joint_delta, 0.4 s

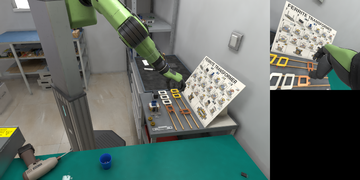R joints -46 67 108 -55 115, 295 -517 998, 11 -4 -99, 50 -86 9, 47, tips 15 16 125, 24 78 126, 6 78 126, -10 40 66. Torso joints 934. Base. Camera -446 -931 1519, 59 59 -54, 70 -71 -1

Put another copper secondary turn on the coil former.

R589388474412468523t500488500i500511500m500511500r500500499 B500500500
